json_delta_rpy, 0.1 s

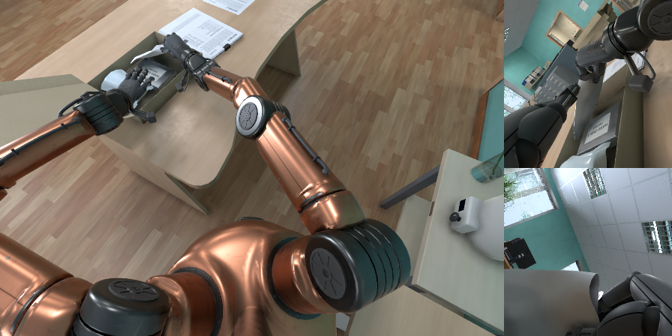R 807 68 870, 79 28 -55, 43 38 82, 0, tips 13 31 106, 17 45 106, 4 42 107, -11 38 102. L 591 161 869, 34 -7 -94, -91 21 -35, 24, tips 47 -88 62, 23 -121 81, 4 -128 86, -15 -122 82. Camera 41 -16 1402, 43 -12 -90, -26 -97 0

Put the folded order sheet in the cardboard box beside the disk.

{"right": {"position": {"x": -0.1, "y": -0.4, "z": -4.6}, "rotation": {"roll": -0.5, "pitch": 0.6, "yaw": 0.0}}}
